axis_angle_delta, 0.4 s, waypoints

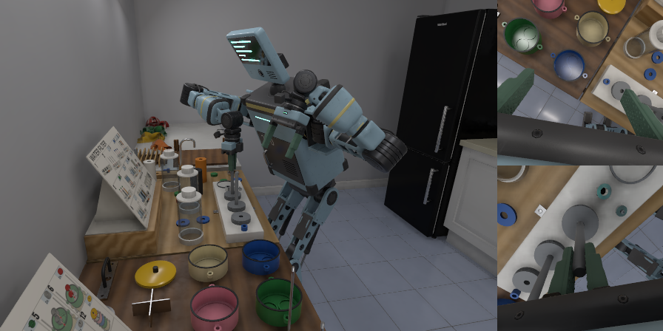R 327 -7 183, 0 0 -100, -82 -57 0, 14. L 395 393 381, 44 -1 -90, 0 -100 1, 110. Base. Camera 959 1128 654, -50 -80 -33, -85 53 1

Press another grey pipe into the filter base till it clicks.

right position: 0.0 0.0 -0.9; rotation: -0.68 -0.42 0.60 0.9; gripper: 0.7
left position: 0.0 0.0 0.0; rotation: 0.95 0.32 0.05 0.7
base: 0.0 0.0 0.0
